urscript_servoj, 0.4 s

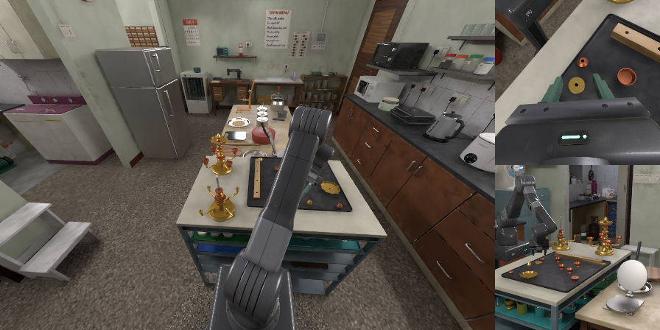R joints 24 58 61 17 100 23, 503 -196 74, -43 51 -74, 77 64 0, 59. Torso joints 505. Base. Camera -81 4 679, 79 6 -61, 7 -100 0
servoj([0.4212, 1.0084, 1.0725, 0.3001, 1.7372, 0.3977])
rq_move(119)
set_torso([0.505])
set_base([0.000, 0.000, 0.0000])

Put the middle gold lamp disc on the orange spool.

servoj([0.4351, 1.0310, 1.0396, 0.2883, 1.7524, 0.3848])
